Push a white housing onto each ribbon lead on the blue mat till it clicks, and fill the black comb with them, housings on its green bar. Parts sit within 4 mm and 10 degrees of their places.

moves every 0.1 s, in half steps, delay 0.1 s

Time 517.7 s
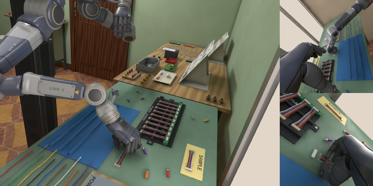C525 R503623386502600500596498472003t518534607i518559608m507543574r490540566l479539560e399566377 L479542485501597474496526597096t515512623i521394624m504394625r487393622l472396602e488553578

Rt502516491i503484490m500500497l501500497
Ri503484491m500500497r500500497l501501497
Rt501515492i503485492m500500497r500500497l501500498
Rt501511494i502489494m500500497l500500498
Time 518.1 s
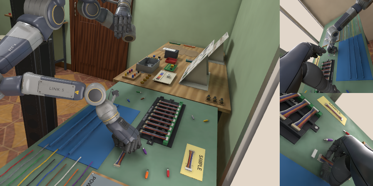C525 R503623386502600500596498472003t518533606i519559608m507543571r490540562l479539556e399566377 L479542485501597474496526597096t515512623i521394624m504394625r487393622l472396602e488553578

R497498500t500510494m500500497r500500497l500500498
R497496500m500500497l500500498
R497496500499500502500t500508496i500491495m500500497r500501497l500501498
R497496500497498503500t500504498i500495497m500500497l500501498
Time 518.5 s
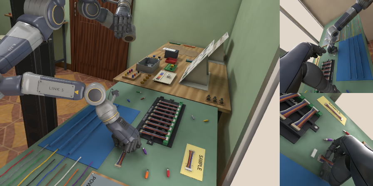C525 R503622386502600500596498472003t518533607i519558608m507543567r490540559l479540553e399566377 L479542485501597474496526597096t515512623i521394624m504394625r487393622l472396602e488553578

R497498503490498505500m500501498
R499498504479500506500i501496498r500501499l500501499
R500498506474500506500r499502500l500501500
R499498504475500508500
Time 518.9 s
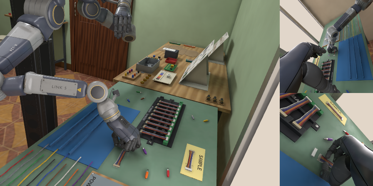C525 R502622385498600492596499473003t518533607i519558608m507544564r490541557l478541552e401567377 L479542485501597474496526597096t515512623i521394624m504394625r487393622l472396602e488553578

R499500504485500506500t500503498m500500501
hold
R499498502498500499500
hold
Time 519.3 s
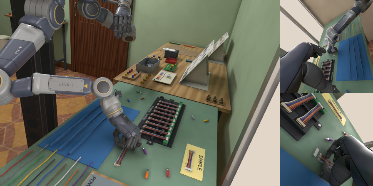C525 R502622386494598480596500473003t518533606i519558608m507544564r489543557l478542552e405568378 L480542485501597474496526597096t515512623i521394624m504394625r487393622l472396602e488553578

hold
R502498504
R505500510500498500500
R504500508
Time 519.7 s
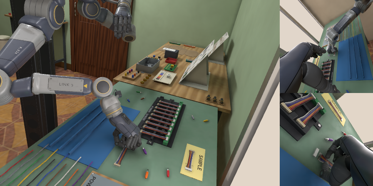C525 R503622386495598480596499473003t518533606i519558608m507544565r489543557l478542552e405569378 L479542485501597474496526597096t515512623i521394624m504394625r487393622l472396602e488553578

R500500506
hold
R499498504
hold
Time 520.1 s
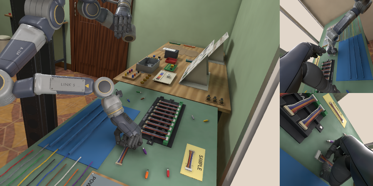C525 R503622387495598480596499473003t518533606i519558608m507544565r489543557l478542552e406569378 L479542485501597474496526597096t515512623i521394624m504394625r487393622l472396602e488553578

hold
R497498503
R499498504
hold
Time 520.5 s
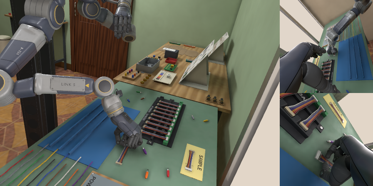C525 R503622388495598480596499473003t518533606i519558608m507544565r489543557l478542552e406569378 L479542485501597474496526597096t515512623i521394624m504394625r487393622l472396602e488553578

R499498502
R497498503
R499496504
hold
hold
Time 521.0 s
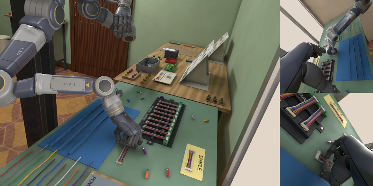C525 R504622388495598480596499473003t518533606i519558608m507544565r489543557l478542552e406570378 L479542485501597474496526597096t515512623i521394624m504394625r487393622l472396602e488553578

R497498503
R499498504
hold
hold
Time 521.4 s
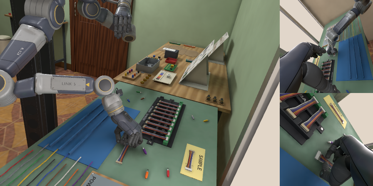C525 R504621389495598480596499474003t518533606i519558608m507544565r489543557l478542552e406570378 L479542485501597474496526597096t515512623i521394624m504394625r487393622l472396602e488553578

R497498503
R499498504
hold
R499498502
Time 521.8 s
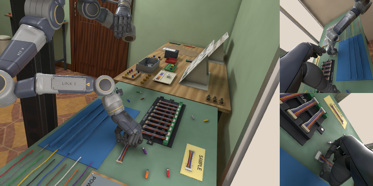C525 R504621389495598480596499474003t518533606i519558608m507544565r489543557l478542552e407570378 L479542485501597474496526597096t515512623i521394624m504394625r487393622l472396602e488553578

R500500503
R499500504
hold
hold
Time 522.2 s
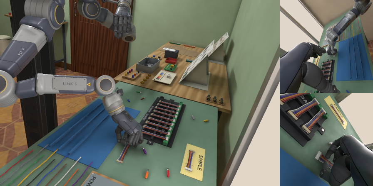C525 R504622389495598480596499474003t518533606i519558608m507544565r489543557l478542552e407570379 L479542485501597474496526597096t515512623i521394624m504394625r487393622l472396602e488553578

hold
R502500507500502500500e510500498
R506500515501504498500
R506500518501504498500
